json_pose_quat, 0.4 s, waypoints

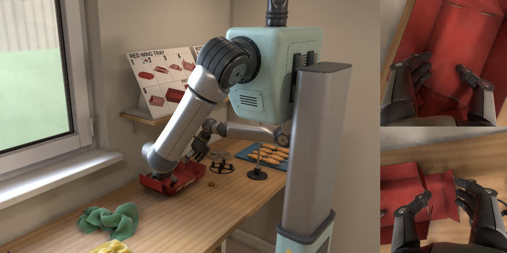R 578 -217 72, 50 -1 -87, 0 -100 1, 50, tips 0 -34 145, 23 32 147, 0 33 147, -23 31 145. L 563 -14 25, 32 -42 -85, -92 -37 -17, 48, tips 0 33 145, 23 -32 147, 0 -33 147, -23 -33 146. Base. Camera -467 955 757, 64 -71 -31, -74 -67 0
{"right": {"position": [0.578, -0.217, 0.072], "rotation": [0.006, 0.966, 0.000, 0.257], "gripper": 0.050, "thumb": [0.000, -0.034, 0.145], "index": [0.023, 0.032, 0.147], "middle": [0.000, 0.033, 0.147], "ring": [-0.023, 0.031, 0.145]}, "left": {"position": [0.563, -0.014, 0.025], "rotation": [0.080, 0.784, -0.557, 0.263], "gripper": 0.048, "thumb": [0.000, 0.033, 0.145], "index": [0.023, -0.032, 0.147], "middle": [0.000, -0.033, 0.147], "ring": [-0.023, -0.033, 0.146]}, "base": [0.000, 0.000, 0.000]}

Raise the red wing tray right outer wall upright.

{"right": {"position": [0.578, -0.194, 0.078], "rotation": [-0.001, 0.967, -0.001, 0.256], "gripper": 0.049, "index": [0.023, 0.033, 0.147], "middle": [0.000, 0.032, 0.147], "ring": [-0.023, 0.014, 0.142]}, "left": {"position": [0.561, -0.010, 0.010], "rotation": [0.066, 0.783, -0.560, 0.261], "gripper": 0.056, "thumb": [0.000, 0.040, 0.147], "index": [0.023, -0.033, 0.147]}}
